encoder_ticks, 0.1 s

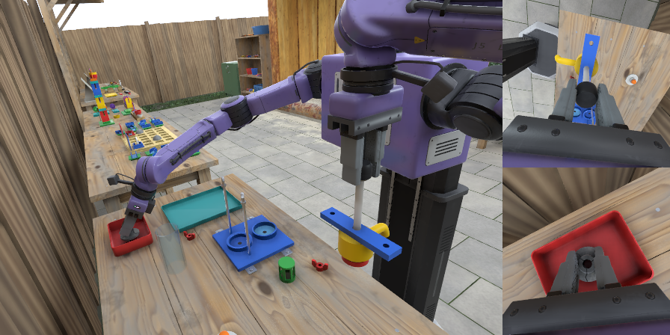R joints 73 29 90 52 -107 -55 -120, 746 -278 39, 56 -9 -83, -16 -99 0, 27. L joints 141 72 68 135 77 122 118, 330 236 326, 0 0 -100, 99 14 0, 31. Torso joints 712. Base. Camera 616 547 525, -30 -86 -41, -92 37 -10
2876,2380,3069,2640,830,1425,685,27,3651,2869,2821,3580,2926,3438,3385,31,712,0,0,2048

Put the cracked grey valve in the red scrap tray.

2870,2374,3063,2627,827,1439,681,0,3652,2869,2821,3580,2927,3439,3385,0,712,0,0,2048
